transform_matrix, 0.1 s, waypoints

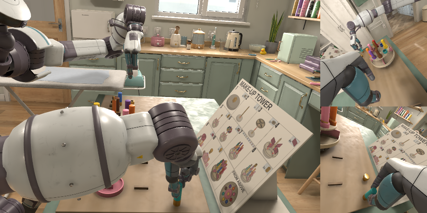R 869 -231 913, 1 4 -100, 33 94 4, 6, tips 21 38 153, 24 74 155, 9 54 92. L 567 227 1060, 0 1 -100, -40 92 1, 19, tips 21 -30 153, 22 -86 155, 8 -55 93. Camera 907 -739 1343, -19 90 -39, 97 23 7
right matrix: -0.943 0.331 0.008 0.869 0.332 0.943 0.035 -0.231 0.004 0.036 -0.999 0.913; gripper: 0.006; thumb: 0.021 0.038 0.153; index: 0.024 0.074 0.155; middle: 0.009 0.054 0.092
left matrix: -0.918 -0.396 -0.004 0.567 -0.396 0.918 0.006 0.227 0.001 0.007 -1.000 1.060; gripper: 0.019; thumb: 0.021 -0.030 0.153; index: 0.022 -0.086 0.155; middle: 0.008 -0.055 0.093

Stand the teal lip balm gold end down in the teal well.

right matrix: -0.943 0.332 0.016 0.870 0.332 0.942 0.038 -0.231 -0.003 0.041 -0.999 0.913; gripper: 0.000; thumb: 0.022 0.047 0.150; index: 0.025 0.064 0.152; middle: 0.009 0.053 0.089
left thumb: 0.022 -0.030 0.153; index: 0.023 -0.086 0.155; middle: 0.008 -0.054 0.092
